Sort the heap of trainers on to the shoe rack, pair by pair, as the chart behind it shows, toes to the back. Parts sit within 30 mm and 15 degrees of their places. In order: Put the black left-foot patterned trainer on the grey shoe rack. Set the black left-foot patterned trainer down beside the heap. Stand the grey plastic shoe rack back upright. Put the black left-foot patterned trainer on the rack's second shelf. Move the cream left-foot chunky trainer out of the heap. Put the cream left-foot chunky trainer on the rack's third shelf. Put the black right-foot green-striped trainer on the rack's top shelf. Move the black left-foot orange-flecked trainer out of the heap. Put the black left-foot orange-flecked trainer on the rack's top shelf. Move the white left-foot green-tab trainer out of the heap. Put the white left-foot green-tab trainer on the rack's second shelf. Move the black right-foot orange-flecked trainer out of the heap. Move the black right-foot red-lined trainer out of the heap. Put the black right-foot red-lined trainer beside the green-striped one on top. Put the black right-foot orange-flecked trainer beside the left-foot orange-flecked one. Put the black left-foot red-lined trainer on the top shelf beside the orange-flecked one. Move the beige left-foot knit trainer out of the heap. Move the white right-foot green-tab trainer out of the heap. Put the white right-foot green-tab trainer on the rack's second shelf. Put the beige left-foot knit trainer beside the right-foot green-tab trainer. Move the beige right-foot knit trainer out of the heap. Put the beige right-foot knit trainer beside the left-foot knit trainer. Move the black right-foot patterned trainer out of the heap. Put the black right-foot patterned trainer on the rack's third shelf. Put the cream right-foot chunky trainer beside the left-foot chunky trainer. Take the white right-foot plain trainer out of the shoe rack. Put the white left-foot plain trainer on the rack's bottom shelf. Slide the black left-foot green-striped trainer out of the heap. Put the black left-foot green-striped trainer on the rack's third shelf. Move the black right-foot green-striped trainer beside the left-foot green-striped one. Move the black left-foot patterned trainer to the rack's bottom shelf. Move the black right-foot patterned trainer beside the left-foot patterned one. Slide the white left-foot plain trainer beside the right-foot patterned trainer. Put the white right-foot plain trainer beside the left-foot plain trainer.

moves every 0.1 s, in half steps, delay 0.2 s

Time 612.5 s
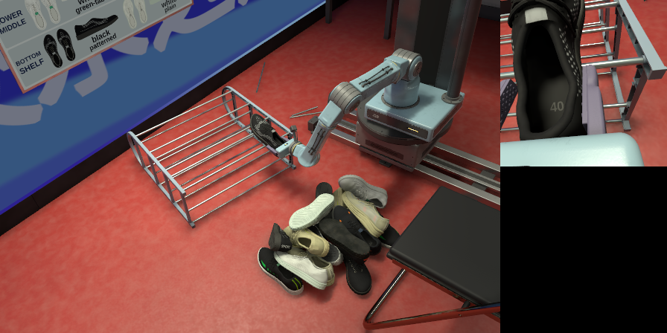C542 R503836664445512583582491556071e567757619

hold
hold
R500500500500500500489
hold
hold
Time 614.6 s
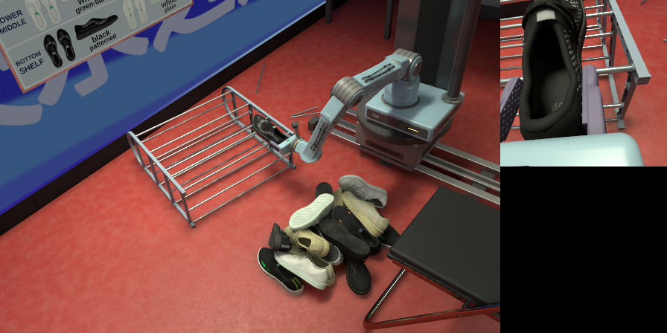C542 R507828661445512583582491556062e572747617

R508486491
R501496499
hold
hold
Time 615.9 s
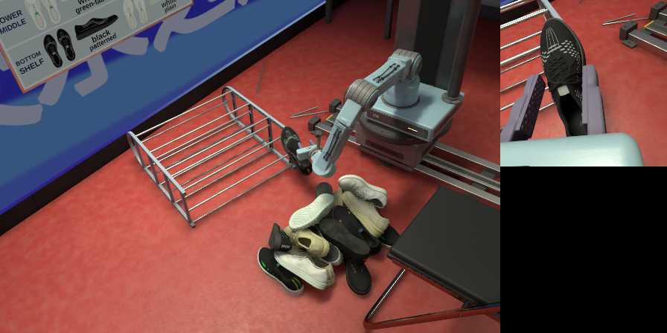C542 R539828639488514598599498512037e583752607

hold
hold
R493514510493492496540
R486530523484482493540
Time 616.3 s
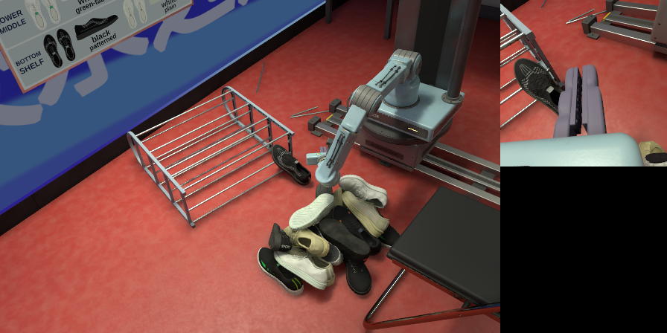C542 R548830633503515599600499497000e583753606

R477546534475472489540
R473558541469464486540
R470568547465460482540
R470570547462458482536
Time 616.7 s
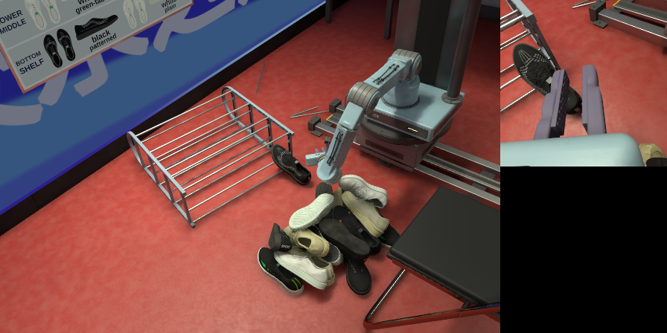C542 R545836638492525596599494510022e580750608

R469570545460458483500
R470570544460458483500e458486545
R472568542462460482500
R475564540465462482500
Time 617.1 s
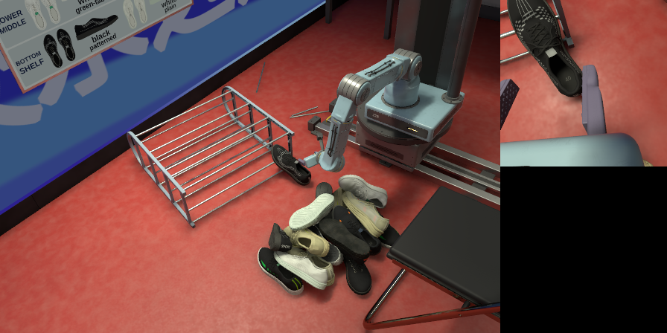C542 R537853649467555577588489545072e570745619

R482552533472470486500
R489536523479478490500
R493518510
R497506503496496499500
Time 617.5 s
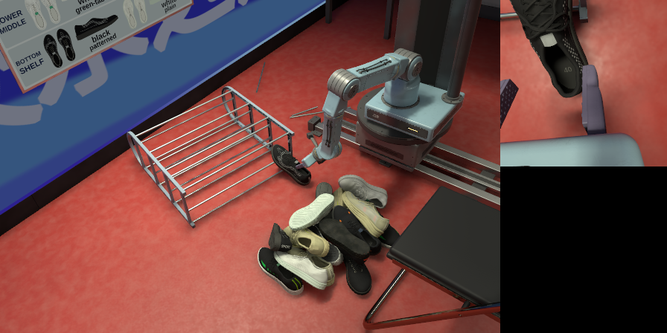C542 R533865657459575552573493568072e564746626

hold
hold
R487514504504500499500
R475530511506502497500
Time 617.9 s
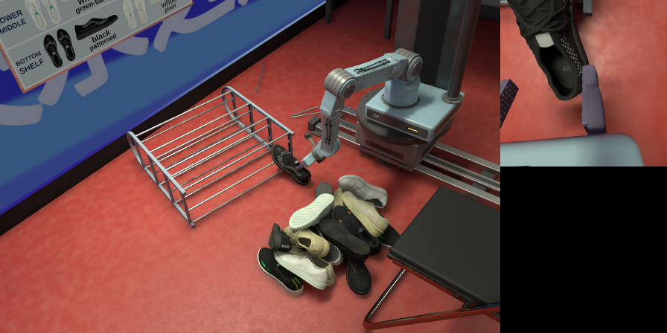C542 R532867658458577548570494571072e563746627

R475540520
R477538523503500500500
R482532521
R484526518500500500500
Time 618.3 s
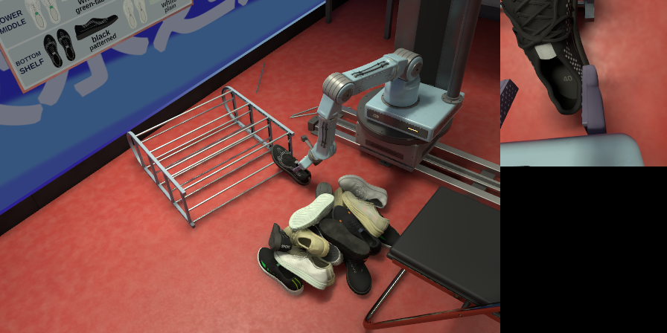C542 R528872660459576550571492570072e561752628

R486524517
R489524514500500500491
R489516506
R489506494500500500478
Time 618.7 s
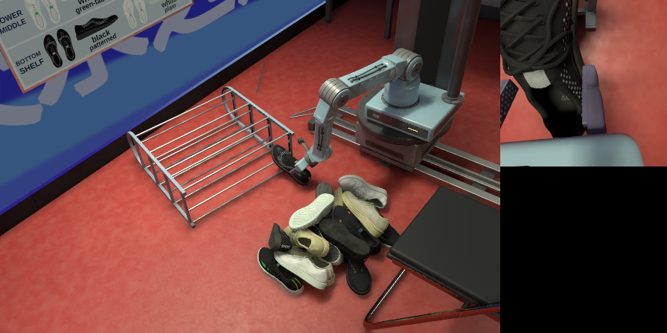C542 R524879665460576551571491570072e558761630

R493502493
R496500496
R497502497
hold
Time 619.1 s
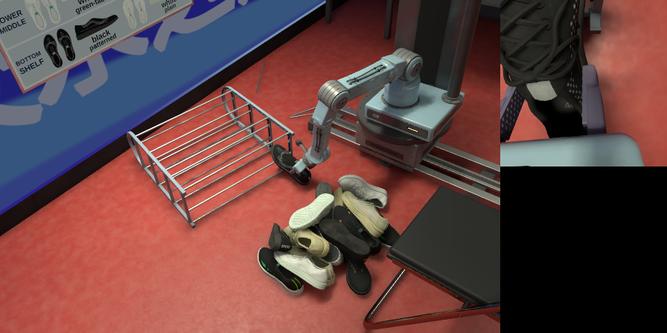C542 R522880664460576551571491570058e557762630

hold
R500500500500498500490
R500500500500498500490
R501500499
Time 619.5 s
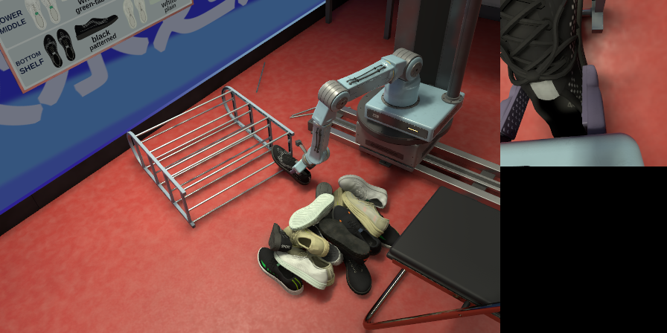C542 R522880664460576551571491570054e557762630

R510496487
R521492476
R528488469
R531488466
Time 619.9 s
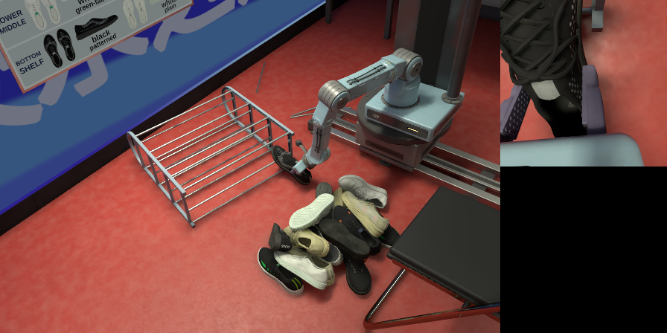C542 R524880662459576551570491570053e559761629

R531486466
R528482469
R525468472
R521452476
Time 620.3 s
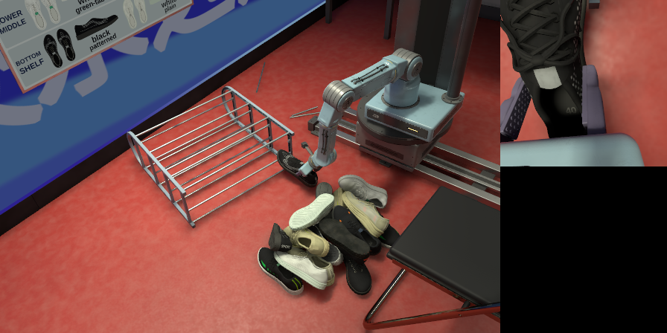C542 R530877655459576551570491570052e563757623

R517438480
R514432486e516432504
R511430486
R511430486
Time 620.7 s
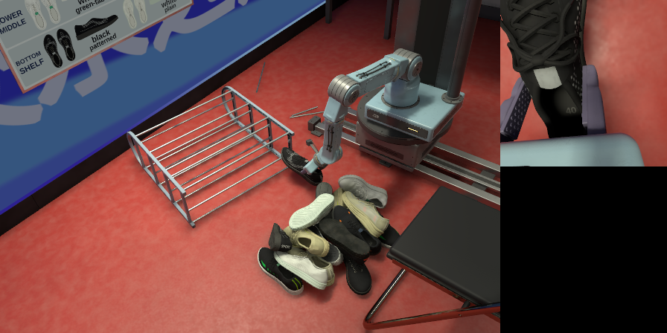C542 R535867650459576551570491570052e567745622

R513430484
R513432487
R511440489
R510450490
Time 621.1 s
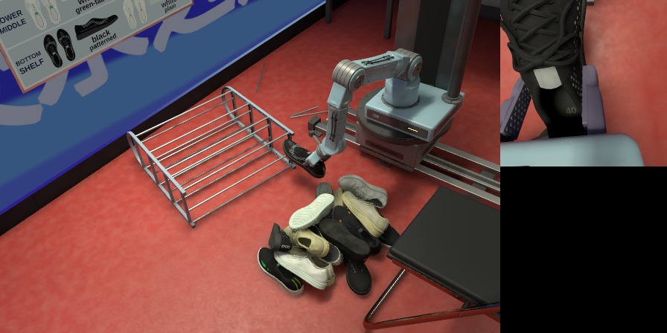C542 R537853647459576551570491570052e571734623

R506470492
hold
hold
hold
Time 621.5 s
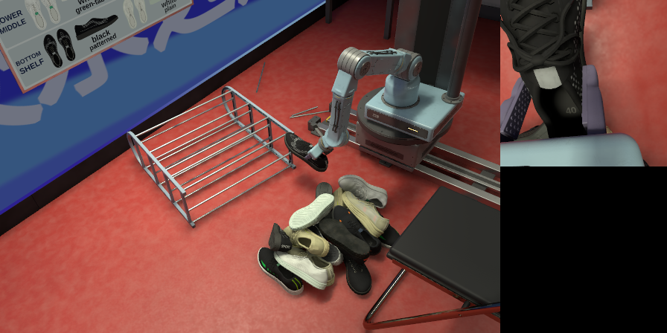C542 R539843645459576551570491570052e575724625

R518482496506502497500
R542466489513506493500
R574456480518508490500
R598456476524510484500
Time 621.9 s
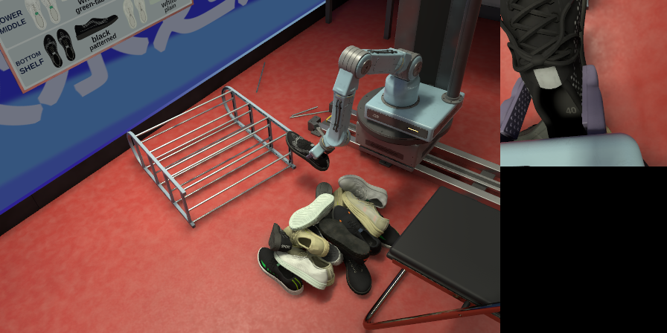C542 R542840645461575553571487569052e576723625

R614458470525510483500e540480480
R623466470524512484500
R626478470520514489500
R626492470514514491500
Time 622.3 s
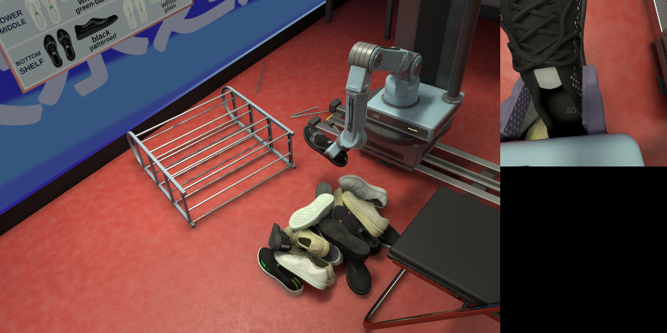C542 R567831638475568569574467559052e586717620

R624508469506512494500
R623524467499510496500
R619542469490506499500
R614554467484504501500
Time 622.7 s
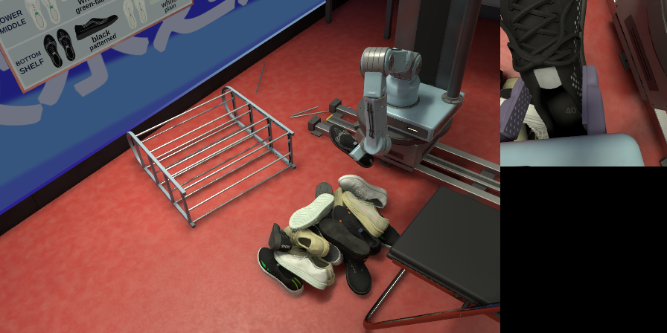C542 R590831632484565574576460551052e593718614

R607566466477500503500
R602572466472496503500
R599578466467492501500e575544450
R598580464465488501500e593546452
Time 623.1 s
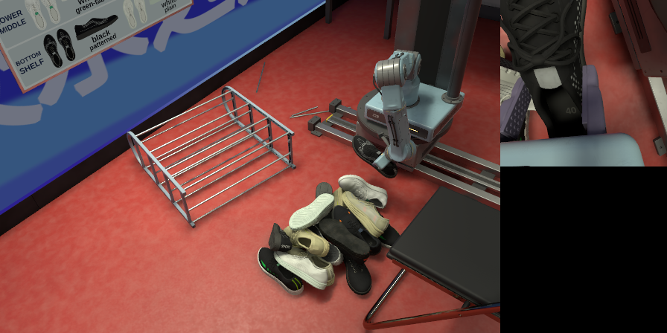C542 R617846624484576563577469556052e607728602

R595582467465486501500e617546453
R595580470467486501500e644548460
R590578477470488501500e658550471
R583576481475488500500
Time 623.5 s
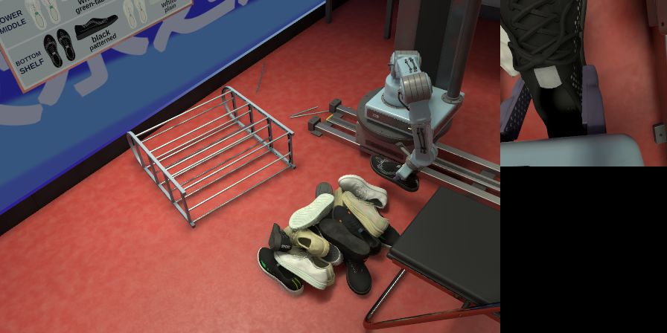C542 R635861618479588543571484568052e623736594

R557576489483492500500
R530576496492496500500
R510562499
R501544499499500501500
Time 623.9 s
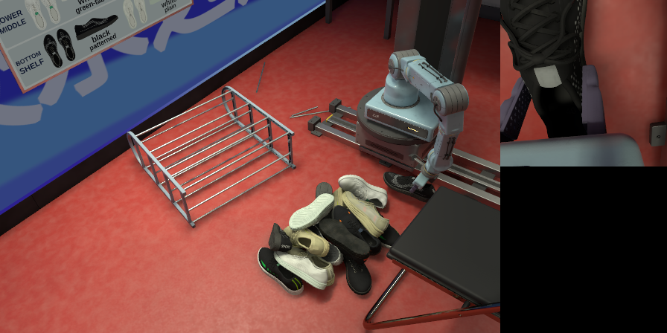C542 R650881614477594527566495575052e657752589

R499532499
R500530500499500501520
R500520500
hold
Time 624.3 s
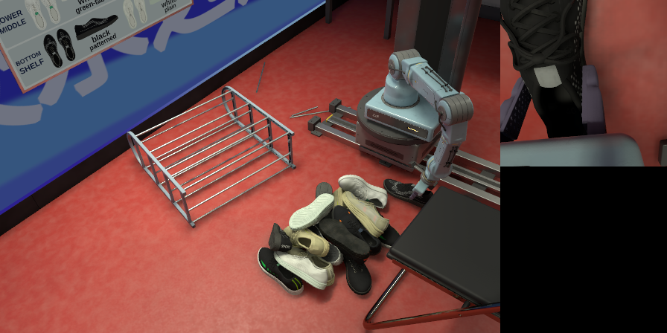C542 R651889614477594526566495575054e660761589

hold
hold
R501500501
R504500504
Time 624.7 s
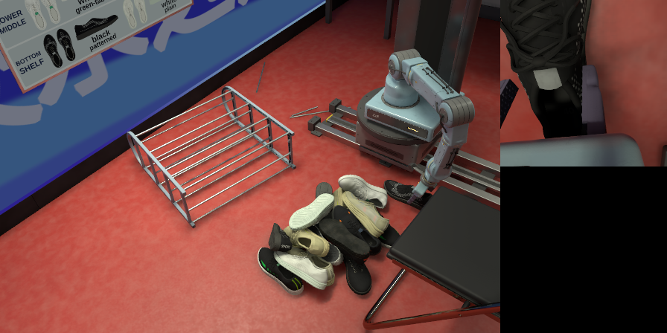C542 R651890614476594526566496575072e661762589

hold
hold
hold
R506476494
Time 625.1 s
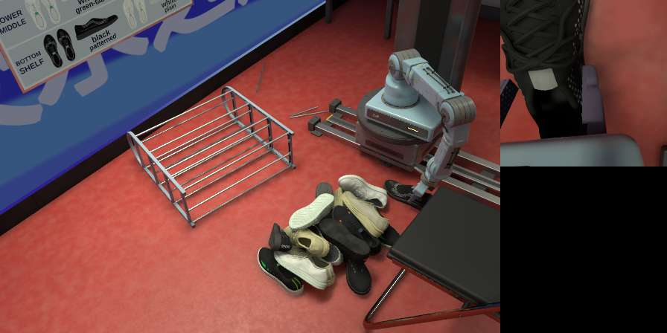C542 R651890615476594526566496575072e662762589

R513450487
R518430482
R518418479501500499483
R508402477
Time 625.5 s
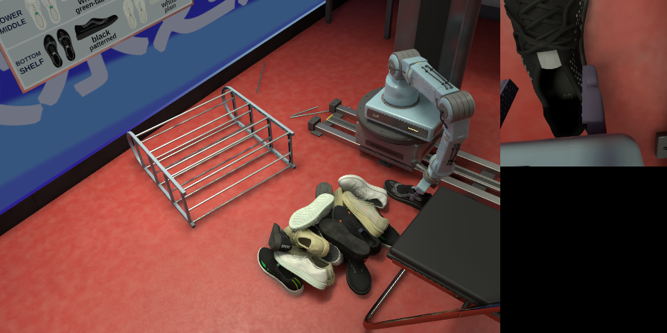C542 R654881612476594526566496575072e659753589

R493394479500500500464
R475390486500502503500
R458400497499506504500
R425432519496512510500e460430531
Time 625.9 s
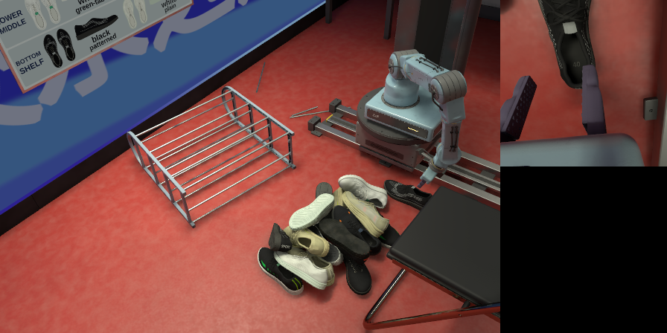C542 R653859608476594526566496575037e648731594

R395466540490518516500e484458521
R383484550490522518500e503478511
R386486550490522518500e514490506
R398488543490520516500e510500501
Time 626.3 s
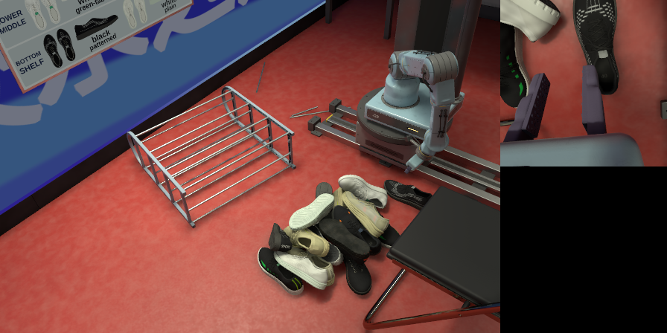C542 R636849614471593524573506568036e643721599

R410490540492518514500e477502497
R412492540494516514500e432504497
R403490544493518516500e397502504
R390488548489520517500e381502514
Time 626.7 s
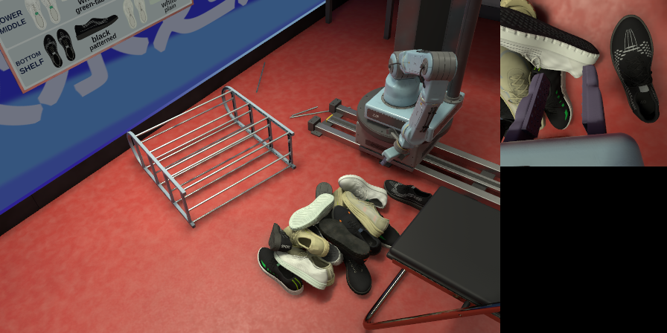C542 R614846623464591523581518556036e642720599

R386488550487520518500
R383488550490522518500
R391488547492520517500
R400488544490518516500
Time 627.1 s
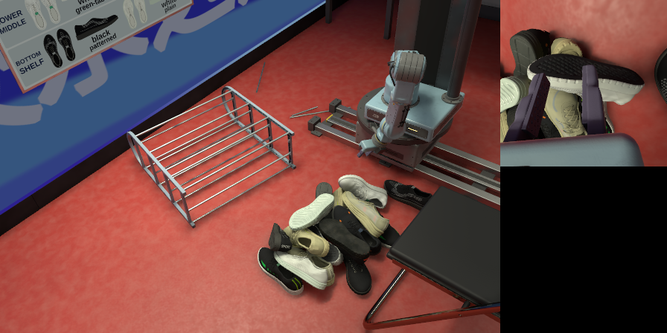C542 R587844635455587522586534539036e612720604

R397488544490518516500
R387486548490520518500
R383486553490522518500e421498554
R383486553490522518500e428498555
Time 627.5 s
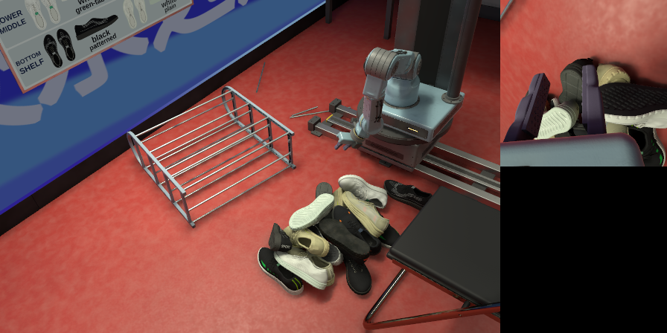C542 R564841645448582523585547524036e591719614

R381486551489522520500e434500558
R384488551489522520500e439502555
R384488551490522518500e444502557
R384486551490522518500e448504555
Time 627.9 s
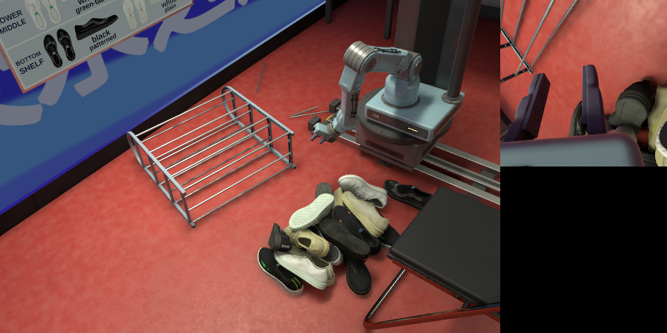C542 R542838655442577526581558507036e580719624

R384486551489520517500e452508554
R384486551489520517500e455512551
R384486551489522520500e458516548
R384486551489522520500e460522543
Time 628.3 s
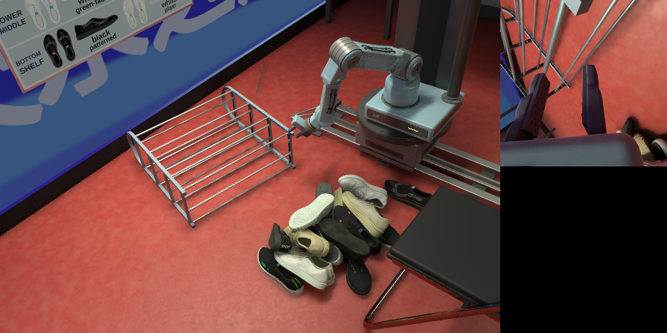C542 R513835668437571530571569488036e566721639

R384486551490522518500
R384486551490522518500
R384488551490522518500
R386486550489522520500e468546527
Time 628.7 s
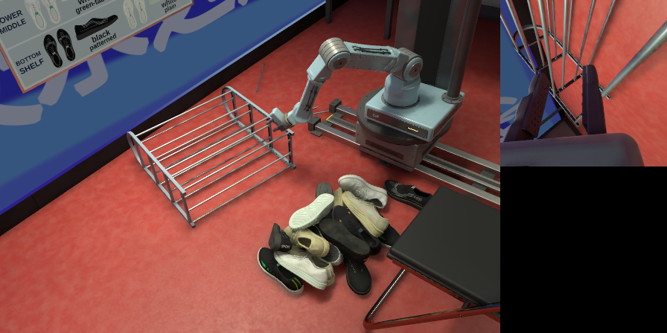C542 R488832680433565536558576471036e558727648

R387486548490520518500e470554518
R390488548489520517500e470564513
R405490541490518516500e475564509
R431492527494512511500
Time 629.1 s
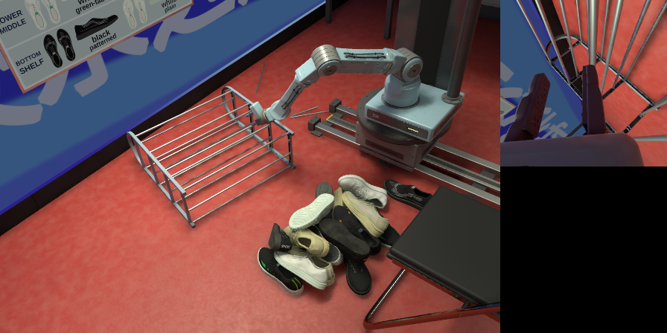C542 R463829692431559542541580457036e551738653

R459496513496506507500
R483498503
hold
hold
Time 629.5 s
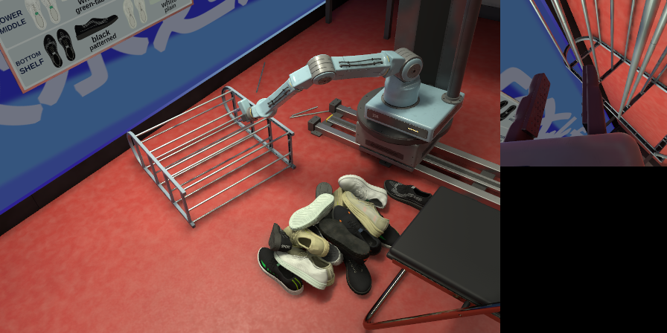C542 R454828696430556544534581452036e548745654

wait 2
B500499500
B500492500
B500480500
R499502501500502500500 B500468500
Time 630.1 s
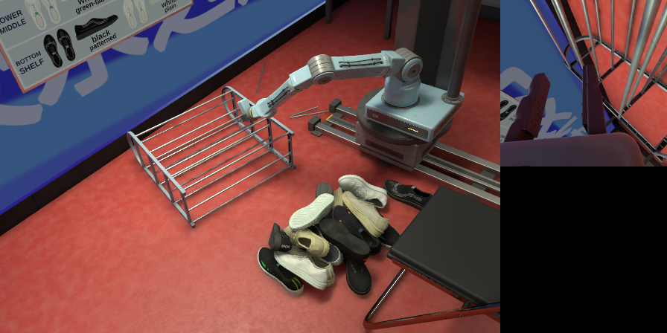C542 R453828696430556544534581452036e547745655

B500457500
R500500500 B500449501
B500442501
B500439500
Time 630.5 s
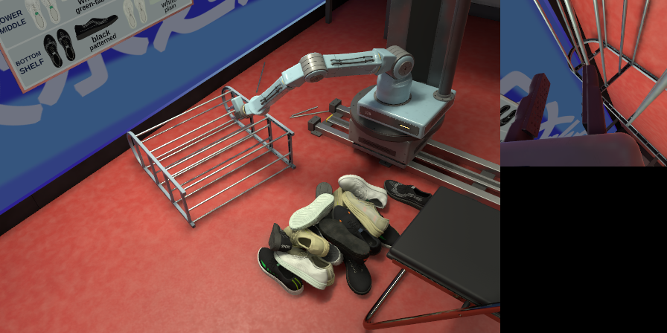C542 R442828706430556545534581452036e534746666

B499438500
B499439501
B500443501
B500449500
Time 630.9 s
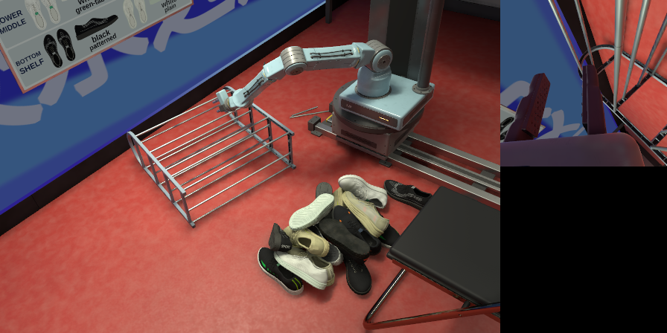C542 R425828721430556545534581452036e520746679

B500458500
B500468500
B500484500
hold
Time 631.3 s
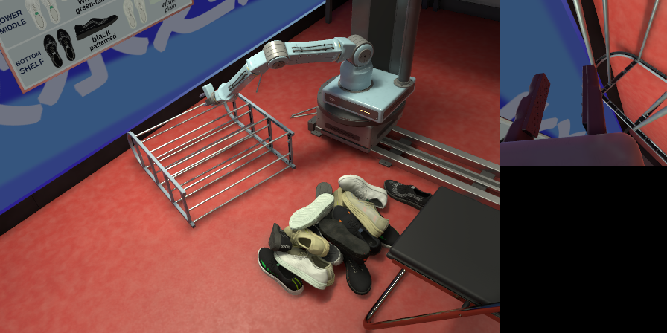C542 R407828737430556545534581452036e501746696

hold
hold
hold
hold
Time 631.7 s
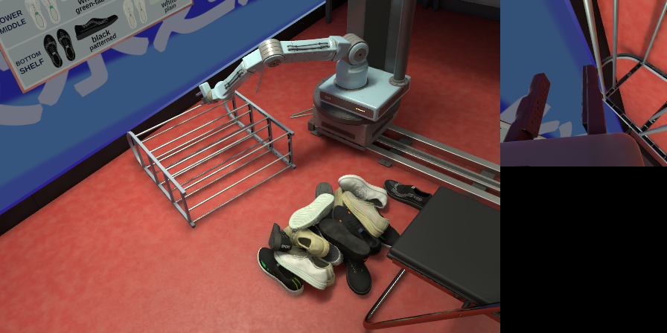C542 R405828738430556545534581452036e500746697

R490520507
R480538514
R476554518
R473552518
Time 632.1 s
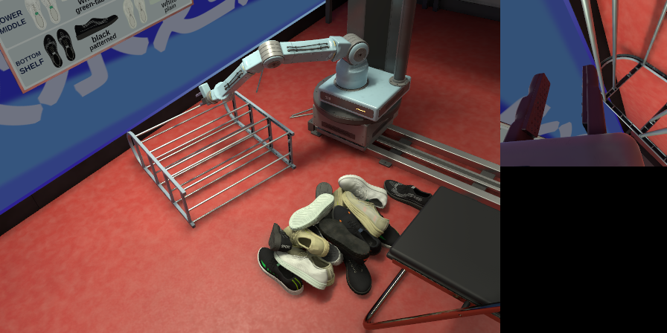C542 R403832740431556545534581452036e498750698

R475552520
R475540517
R475530514
R475524517
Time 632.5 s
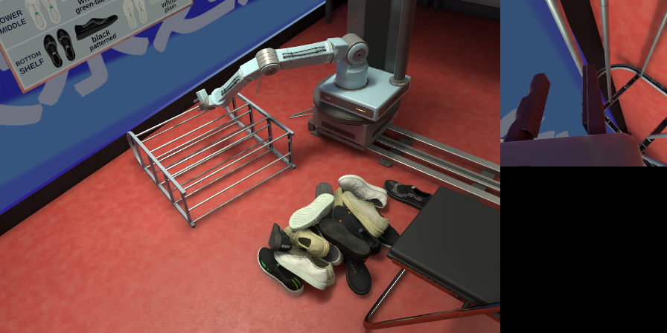C542 R398842744430556545534581452036e495762705

R476520516
R475520514
R473520513
R476518516500500500486
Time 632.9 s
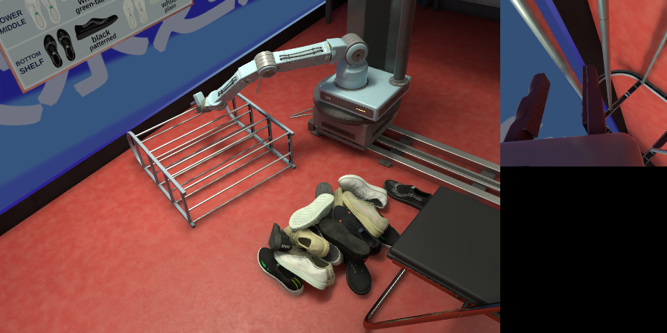C542 R392847747431556545534581452036e492769713

R484506513
R492494509500500500467
R494488506
R496492504
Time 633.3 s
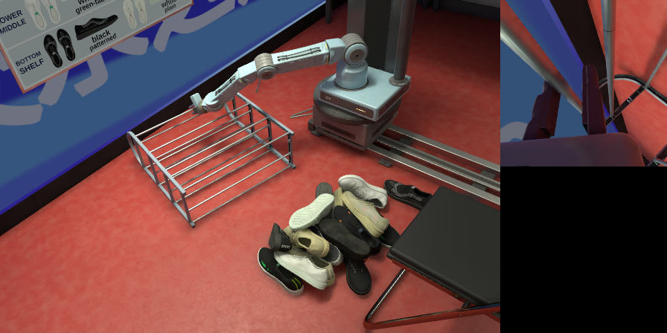C542 R389849750431556545534581452018e492774719

R499498501
hold
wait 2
R501486496
R506474492
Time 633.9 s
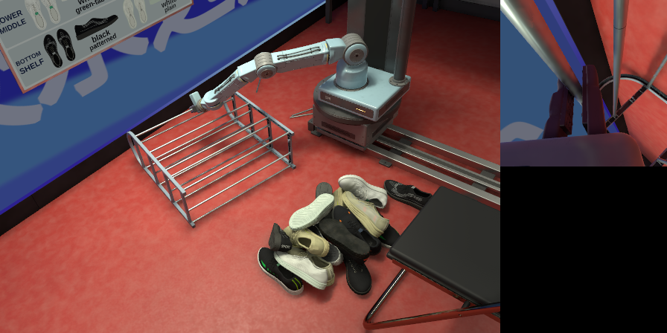C542 R388847751431556545534581451009e491774720

R507464487
R508464489
R508466489
R508466489
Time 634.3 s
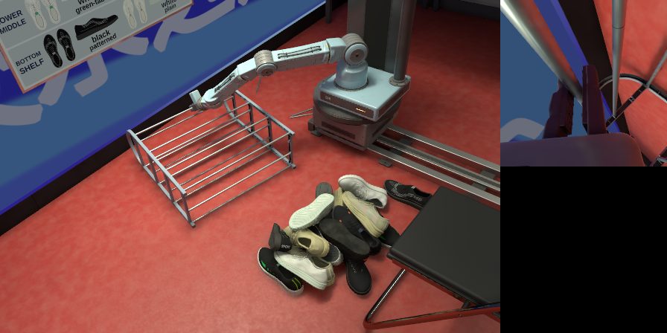C542 R389843749431556545534581452009e492767717

R510466487499500499500
R513462484
R514454480
R518448476499500499500
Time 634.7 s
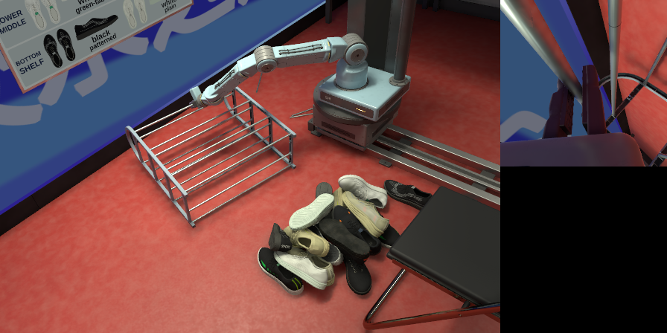C542 R391836746431556545534580451009e493759713

R518444473
R517444472499498499500
R514446472
R514446469499498499500
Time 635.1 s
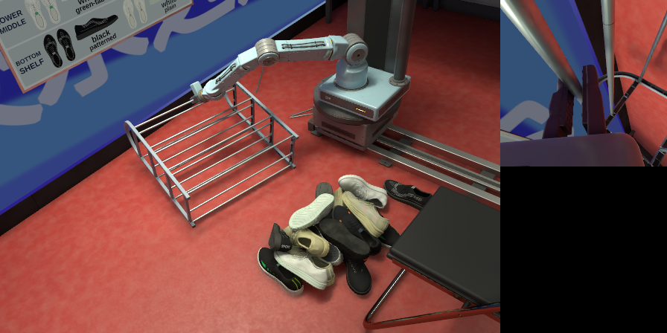C542 R395825741431557544534580451009e496747708

R513446467
R511444466499498499500
R511446466497496497500
R508448466
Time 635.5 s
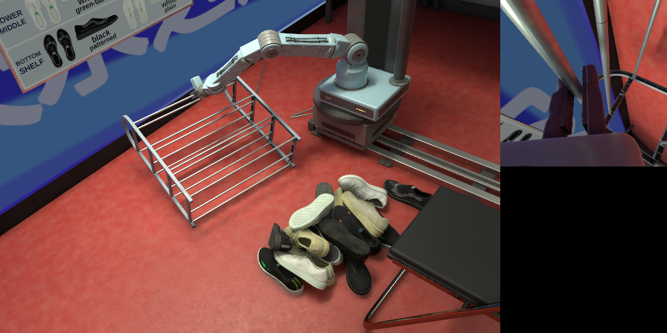C542 R397814734430558543536580451009e500736705

R508448463499496499500
R508448463499494499500
R508448460499494499500
R508450460499496499500
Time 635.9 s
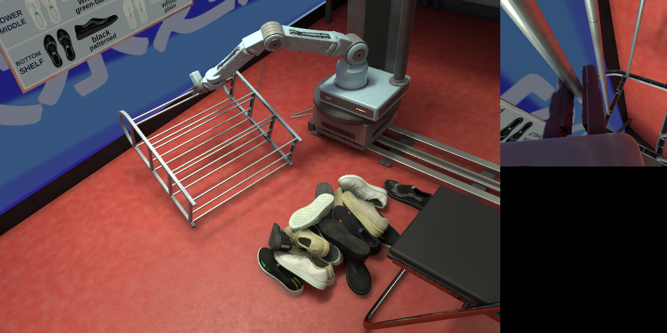C542 R399803727430559540538579451009e504727704

R511452458499494499500
R511452458499494499500
R513452456499494499500
R514454458499494499500
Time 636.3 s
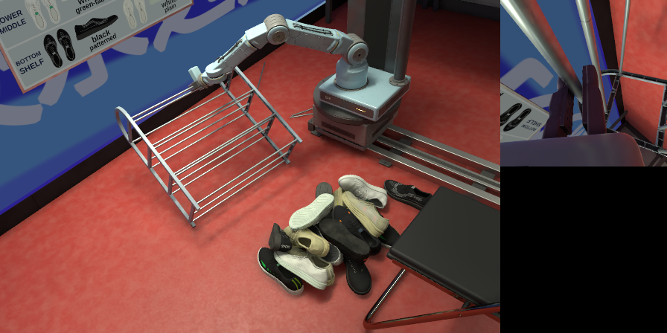C542 R401793718429560537540578452009e508720704

R517456458499494499500
R518458456499494499500e520470503
R521458453499494499500
R523460455499494499500
